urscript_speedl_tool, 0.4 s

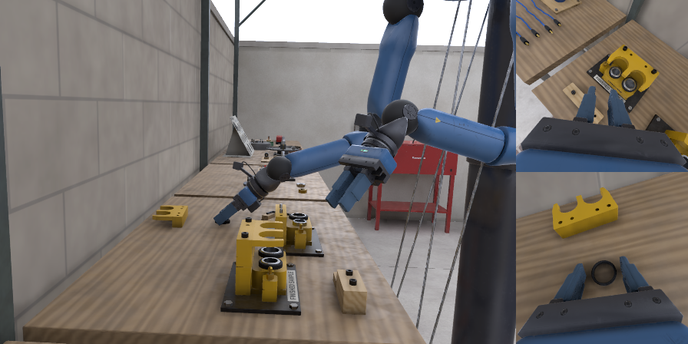R -96 330 1289, -74 67 11, 15 0 99, 63. L 160 176 829, -59 71 -39, -55 1 83, 25. Base. Camera 348, 0 15 99, 100 -3 0

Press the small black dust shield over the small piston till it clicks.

speedl(in_tool([0.001, -0.001, 0.000, 0.00, 0.01, 0.00]), a=5) # right
rq_move(138) # right
speedl(in_tool([0.000, 0.000, 0.000, 0.00, 0.00, 0.00]), a=5) # left
rq_move(187) # left
set_base([0.000, 0.000, 0.000])
